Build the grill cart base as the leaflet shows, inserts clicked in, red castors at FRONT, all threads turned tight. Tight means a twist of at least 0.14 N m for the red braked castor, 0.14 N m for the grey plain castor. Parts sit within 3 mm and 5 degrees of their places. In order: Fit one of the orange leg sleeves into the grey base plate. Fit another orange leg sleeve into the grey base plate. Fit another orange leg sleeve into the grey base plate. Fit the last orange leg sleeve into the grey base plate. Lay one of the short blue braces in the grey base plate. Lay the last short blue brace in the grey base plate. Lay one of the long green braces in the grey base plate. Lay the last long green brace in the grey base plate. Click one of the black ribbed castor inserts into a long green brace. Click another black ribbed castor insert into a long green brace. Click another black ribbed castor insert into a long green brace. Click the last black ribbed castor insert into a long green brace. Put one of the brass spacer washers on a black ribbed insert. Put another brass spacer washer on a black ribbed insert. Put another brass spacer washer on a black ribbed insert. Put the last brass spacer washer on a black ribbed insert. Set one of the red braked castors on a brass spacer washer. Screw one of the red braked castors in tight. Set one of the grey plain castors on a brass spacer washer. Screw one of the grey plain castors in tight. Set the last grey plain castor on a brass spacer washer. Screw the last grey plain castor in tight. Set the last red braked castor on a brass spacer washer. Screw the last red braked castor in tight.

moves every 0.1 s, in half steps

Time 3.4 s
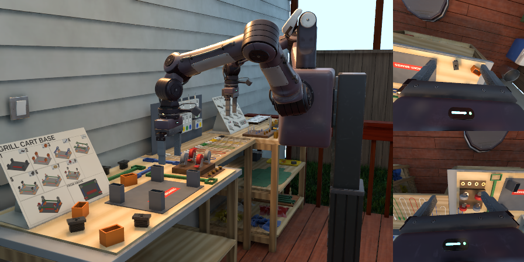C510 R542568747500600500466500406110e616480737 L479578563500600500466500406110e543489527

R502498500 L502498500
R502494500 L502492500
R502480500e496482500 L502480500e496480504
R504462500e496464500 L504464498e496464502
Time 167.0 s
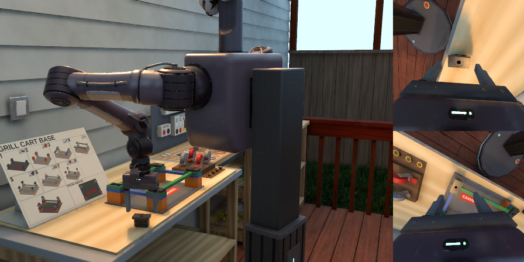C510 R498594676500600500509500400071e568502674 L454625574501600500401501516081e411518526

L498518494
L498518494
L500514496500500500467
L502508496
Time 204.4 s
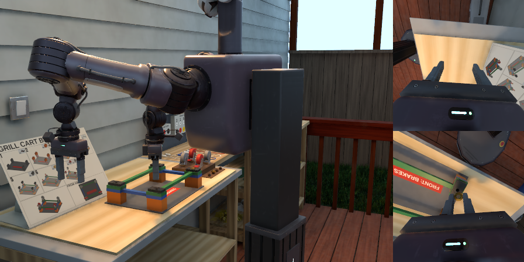C510 R462607610500600500507500400021e509507658 L401594560500600500411500545070e417500491

R502498500
hold
R504498502
R504500506
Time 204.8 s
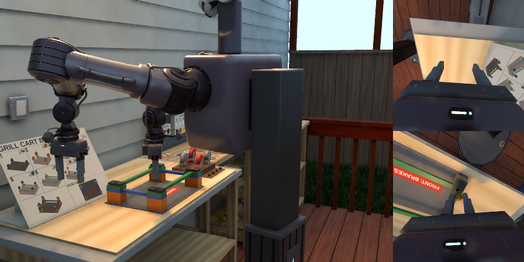C510 R462607610500600500507500400021e509507658 L401594560500600500411500545070e417500491

R504500506
R504500504
hold
hold
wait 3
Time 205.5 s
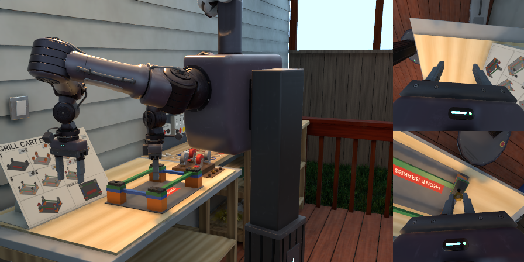C510 R462607611500600500507500400021e510507659 L401594560500600500411500545070e417500491

R502512498
R502526496
R502532498
R502530500
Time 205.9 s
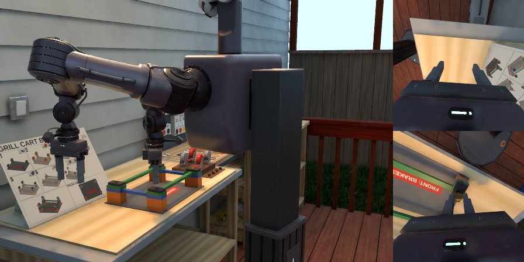C510 R462611610500600500507500400021e508510658 L401594560500600500411500545070e417500491

R504524500
R504514500
hold
R502500500
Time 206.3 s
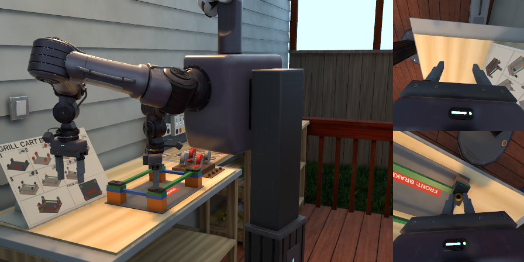C510 R462616610500600500507500400021e508513658 L401594560500600500411500545070e417500491

hold
hold
R504502500
R504506500500500500515
hold
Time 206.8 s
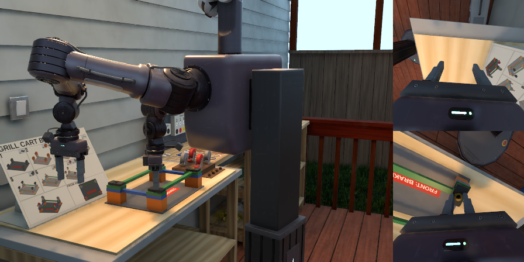C510 R462617610500600500507500400021e507513658 L401594560500600500411500545070e417500491

hold
hold
hold
hold
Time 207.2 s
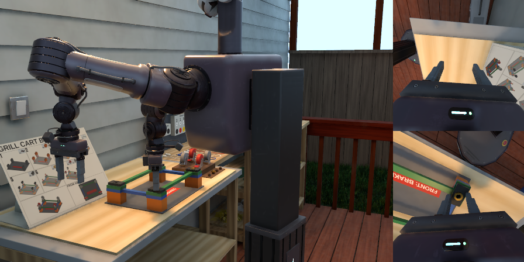C510 R462617610500600500507500400036e507513658 L401594560500600500411500545070e417500491

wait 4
R502500498
hold
hold
R506476506
R513454519e523470516
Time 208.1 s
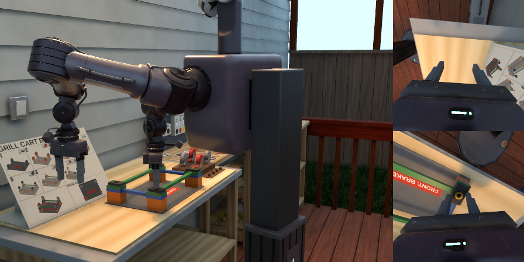C510 R463615611500600500507500400036e508512658 L401594560500600500411500545070e417500491

R527464550500502502500e548470533
R543486581498506502500e571482547
R550498596498506500500
R552502598500506500500
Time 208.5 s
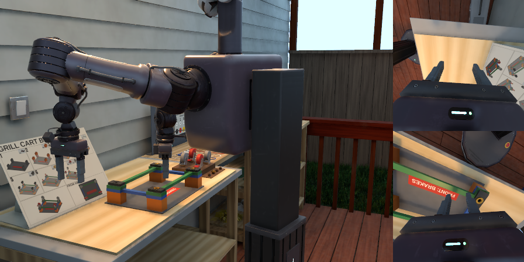C510 R472610629500600499503499400036e523507668 L402594560500600500411500545070e417500491

R550502596500506500500
R550502594500506500500
R550502594500506500500e573496519
R552502596502506500500e569494513
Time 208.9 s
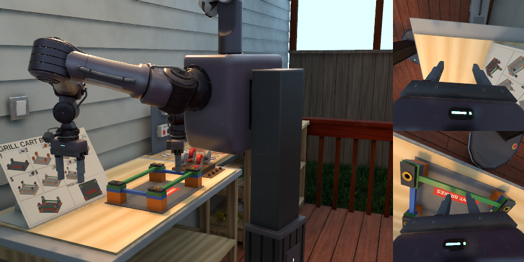C510 R482611650499600499498499400036e542507675 L401594560500600500411500545070e417500491

R550502596502506500500
R550502596500508500500
R550504596500508500500e566522506
R548504595500506500500
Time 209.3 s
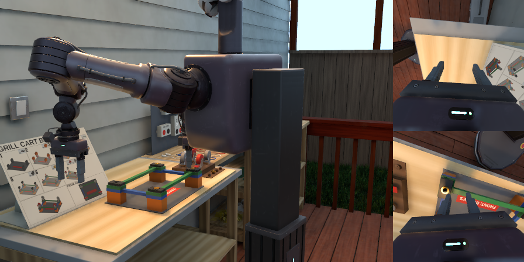C510 R493612672499600499493499400036e559509676 L401594560500600500411500545070e417500491

R550504596500506498500
R550502596502506500500
R548500593502506500500
R548500593500506500500
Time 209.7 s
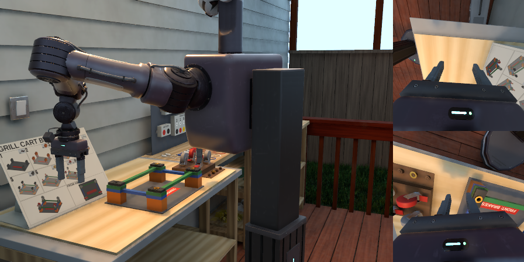C510 R504613694499600499489499401036e569512676 L402594560500600500411500545070e417500491

R548502593500506500500
R548504593502508500500
R548510591502508500500
R546522587e484524505
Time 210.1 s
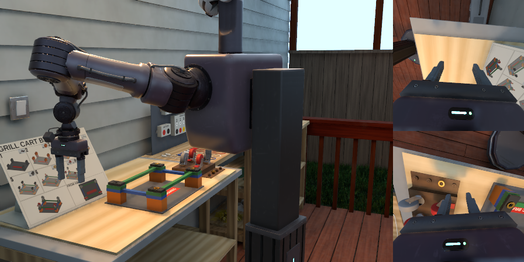C510 R514615715499600499483499401036e571514676 L402594560500600500411500545070e417500491

R537546575502504500500e470536506
R526566554
R514560529500502500500
R505542508
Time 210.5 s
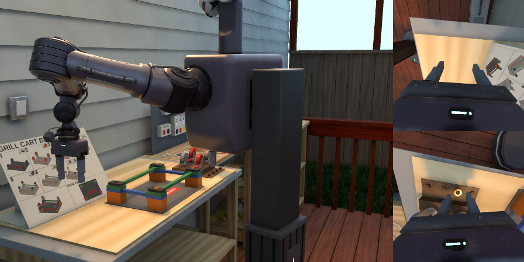C510 R519628726499600498481498402036e564521677 L402594560500600500411500545070e417500491

R502524498
R502510496
R500502496
hold
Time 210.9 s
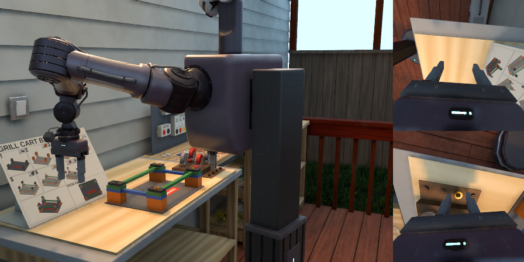C510 R519630726499600499481499402036e563523677 L402594560500600500411500545070e417500491

hold
hold
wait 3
R500496496
hold
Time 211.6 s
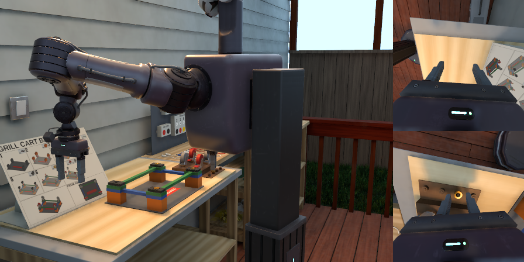C510 R519630725499600499481499402036e563523677 L402594560500600500411500545070e417500491

hold
R500498496
hold
hold
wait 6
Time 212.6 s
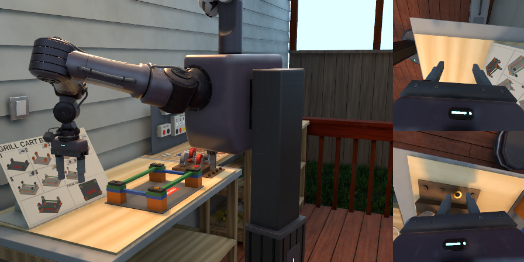C510 R519630725499600499481499402036e563523677 L402594560500600500411500545070e417500491

R500506500502502498500
R500514502
R500514502502500498500
R502510498502500500481
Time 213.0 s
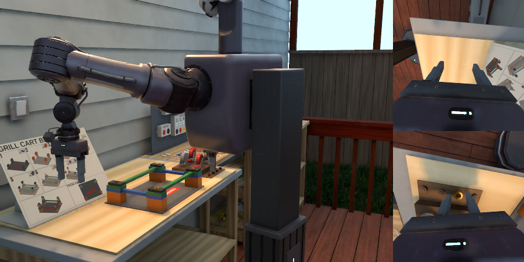C510 R519633726500600500481500402036e561524677 L402594560500600500411500545070e417500491

R502504498
R502502498500500500500
hold
hold
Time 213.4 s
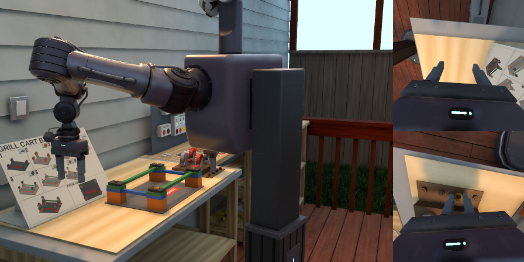C510 R519634726500600500481500402020e561525677 L402594560500600500411500545070e417500491

hold
hold
R498472494
R493446487
R470440466
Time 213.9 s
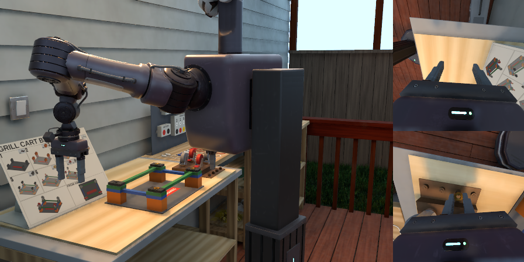C510 R518628725500600500481500402020e564522677 L402594560500600500411500545070e417500491

R446450442e494474500
R431466429
R423478423
R423484421
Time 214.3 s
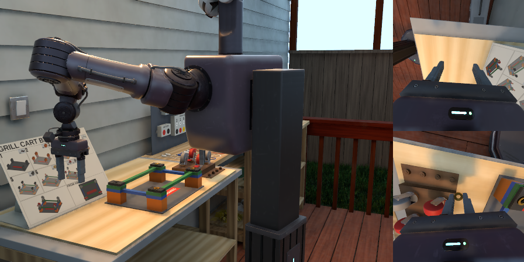C510 R503620711500600501481501402020e562518677 L402594560500600500411500545070e417501491

R425486421
R427486423e450492501
R425484423
R425484423
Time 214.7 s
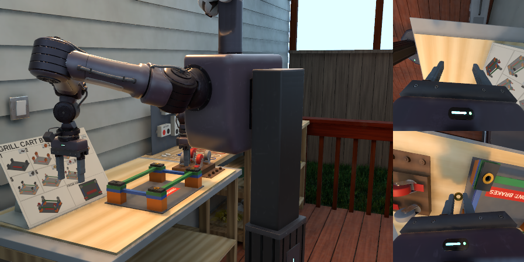C510 R486617694500600501481501402020e552517677 L402594560500600500411500545070e417500491

R425486421
R423484423
R425484423e425494483
R427484425
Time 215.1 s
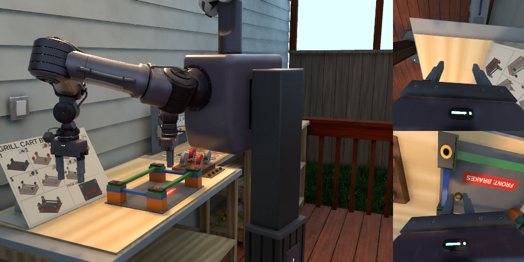C510 R469614677500600500481500402020e538517675 L401594560500600500411500545070e417500491

R425484423
R425484423e416494464
R425484425e417482458
R425484425e421490455
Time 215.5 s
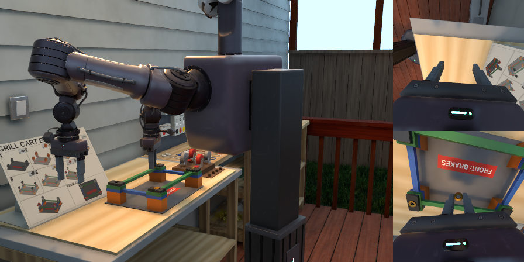C510 R454611662500600500481500402020e520515667 L401594560500600500411500545070e417501491

R427486423e423502449
R427486425e424502441
R427484425e422498431
R427482425500500502500e427490423
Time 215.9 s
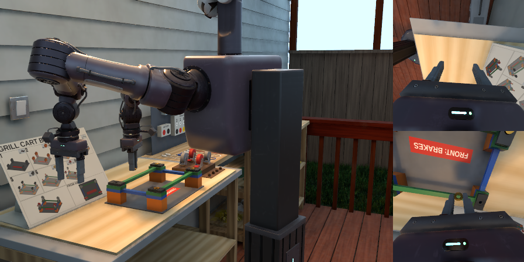C510 R434608642501600500481500402020e504514654 L401594560500600500411500545070e417500491

R433486429e433496417
R451494451
R474500472
R489502485
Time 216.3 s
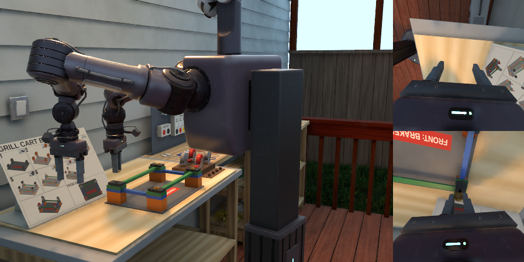C510 R423607631500600500481500402020e493514641 L401594559501600500411500545070e417501491

R496500494
hold
R502500498
hold
